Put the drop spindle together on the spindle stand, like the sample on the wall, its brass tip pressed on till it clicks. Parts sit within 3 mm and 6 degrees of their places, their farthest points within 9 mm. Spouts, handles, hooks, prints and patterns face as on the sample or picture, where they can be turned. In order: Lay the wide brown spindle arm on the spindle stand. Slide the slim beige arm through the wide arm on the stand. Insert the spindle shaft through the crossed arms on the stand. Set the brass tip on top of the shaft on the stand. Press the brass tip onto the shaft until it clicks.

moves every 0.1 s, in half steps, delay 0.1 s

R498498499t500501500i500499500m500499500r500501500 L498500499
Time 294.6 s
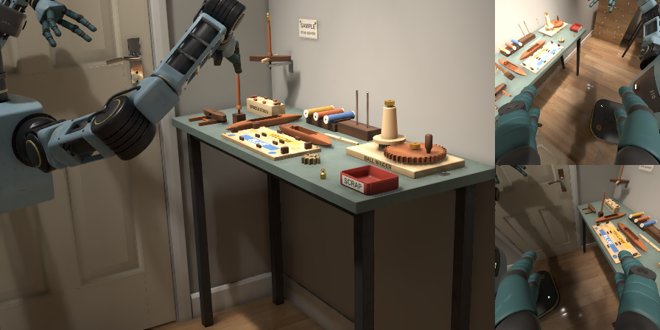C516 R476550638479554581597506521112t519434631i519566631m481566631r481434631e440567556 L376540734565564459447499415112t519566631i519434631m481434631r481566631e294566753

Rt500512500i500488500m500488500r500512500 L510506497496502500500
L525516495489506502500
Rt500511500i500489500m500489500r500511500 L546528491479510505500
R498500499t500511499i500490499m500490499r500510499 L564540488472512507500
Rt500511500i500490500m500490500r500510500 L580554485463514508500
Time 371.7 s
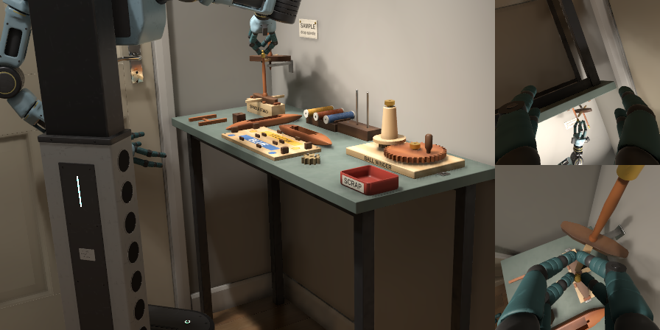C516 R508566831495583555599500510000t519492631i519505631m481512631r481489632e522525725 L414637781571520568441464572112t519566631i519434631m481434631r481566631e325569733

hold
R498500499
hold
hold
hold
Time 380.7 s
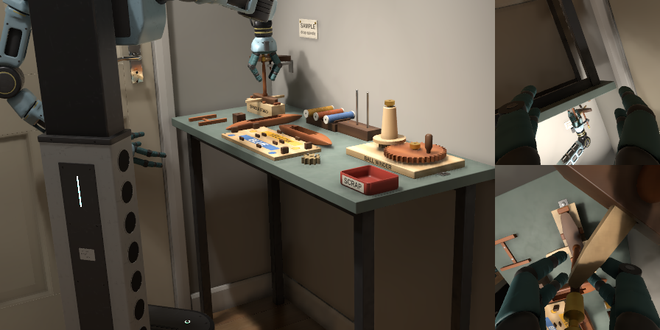C516 R510590825500600500599500517028t519478631i519522631m481522631r481478631e504526748 L414637781571520568441464572112t519566631i519434631m481434631r481566631e325569733

R499506502
hold
R498500499
R498498499
R498496499
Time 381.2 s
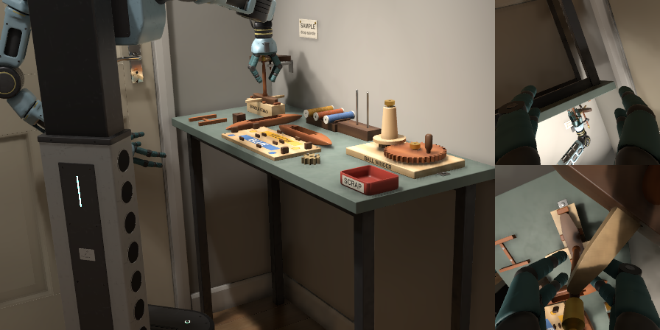C516 R510591825500600501599500517028t519478631i519522631m481522631r481478631e503526749 L414637781571520568441464572112t519566631i519434631m481434631r481566631e325569733

R496492499
R497490497
hold
hold
hold
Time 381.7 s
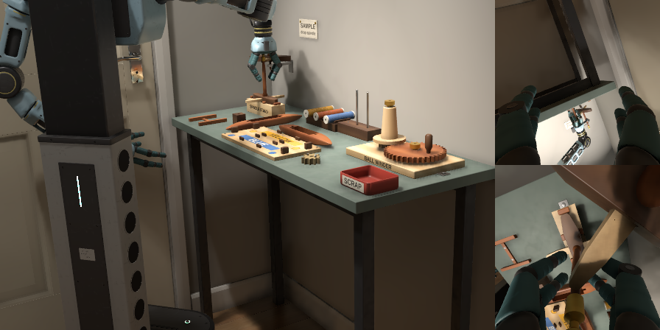C516 R510590825500600501599500517028t519478631i519522631m481522631r481478631e504525749 L414637781571520568441464572112t519566631i519434631m481434631r481566631e325569733

hold
R501494485504500500500t500488500i500512500m500512500r500488500
R504490472508500501500t500479500i500521500m500521500r500479500
R509484448518500502500
R511480429528500506500
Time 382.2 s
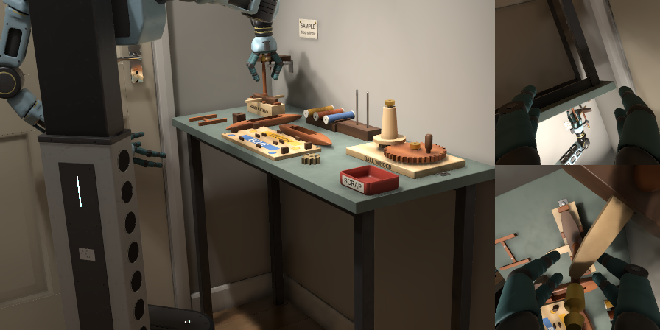C516 R510589823500600504599500517055t519464632i519535632m481535632r481465632e507526746 L414637781571520567441464573112t519566631i519434631m481434631r481566631e325569733

R512470421536500507500
R511460425540500508500
R507448436541500509500
R505440446543500510500
R505436453543500510500
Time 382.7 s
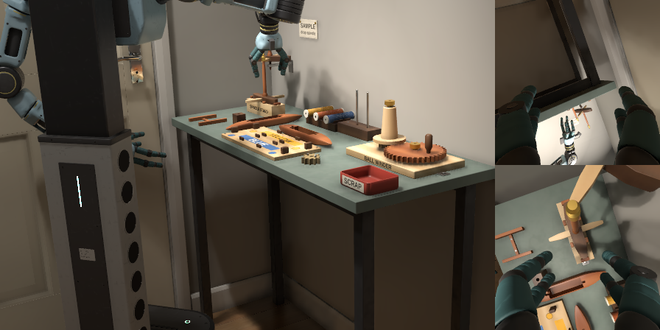C516 R513582809495595530599499517069t519457631i519543631m481543631r481457631e524525719 L414637781571520567442464572112t519566631i519434631m481434631r481566631e325569733

R504432455544500508500
R504426455542500507500
R503422456540500508500
R502432465531498507500
R501448475522498504500
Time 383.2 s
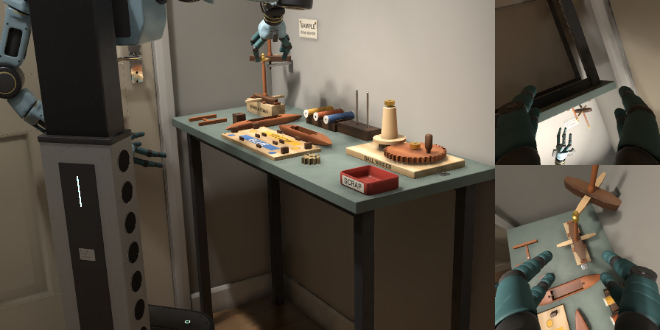C516 R514566800491581558599500516069t519457631i519543631m481543631r481457631e529516695 L414637781571520567441464572112t519566631i519434631m481434631r481566631e325569733

R501470485
hold
hold
hold
R496498499
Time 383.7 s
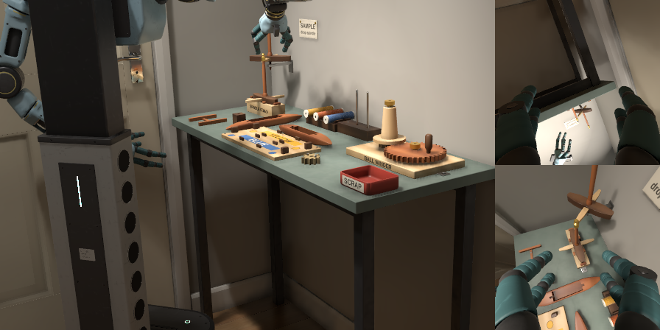C516 R515561798489577563598500517069t519457631i519543631m481543631r481457631e529510687 L414637781571520568441464572112t519566631i519434631m481434631r481566631e325569733

hold
hold
hold
hold
hold
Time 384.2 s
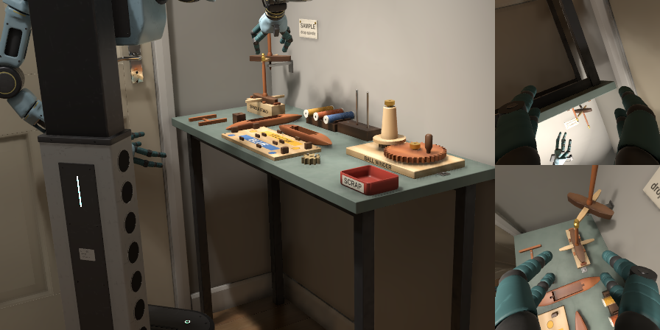C516 R514561798489577563598500517069t519457631i519543631m481543631r481457631e529510687 L414637781571520568441464572112t519566631i519434631m481434631r481566631e325569733

hold
hold
hold
hold
hold
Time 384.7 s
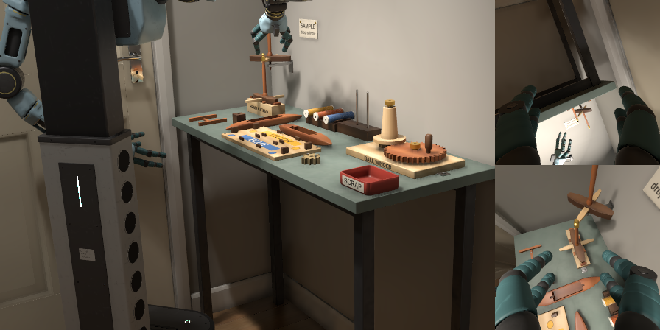C516 R514561798489577563598500517069t519457631i519543631m481543631r481457631e529510687 L414637781571520568441464572112t519566631i519434631m481434631r481566631e325569733

done
